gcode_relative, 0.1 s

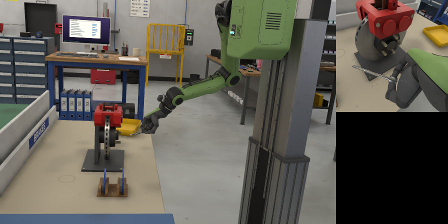R 343 -339 174, 29 32 -90, 43 -89 -17, 1, tips 18 35 106, 18 59 108, 7 44 64, -10 42 56. Base. Camera 719 1110 679, -30 -92 -25, -95 29 6

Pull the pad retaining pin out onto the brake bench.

G91 G1 X4.4 Y3.1 Z-21.3 A-1.1 B-0.5 C3.6 S0.0
